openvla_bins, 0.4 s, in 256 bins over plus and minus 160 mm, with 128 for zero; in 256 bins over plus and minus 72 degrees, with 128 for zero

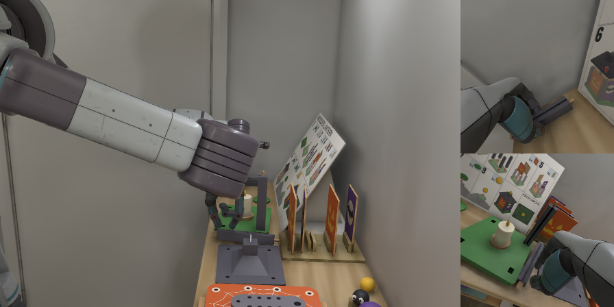R -14 189 1283, -2 96 27, 99 6 -13, 6, tips 21 39 153, 24 78 155, 8 54 93. L 37 94 1748, -3 92 40, 2 40 -92, 20, tips 21 -37 153, 30 -77 155, 5 -78 154. Base. Camera 1414, 2 -96 -27

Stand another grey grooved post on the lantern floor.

157 133 134 128 136 131 13 128 128 128 128 128 128 128 128 128 128 128 128 128 128 128 11 128 128 128 128 128 128 128 128 128 128 128 128
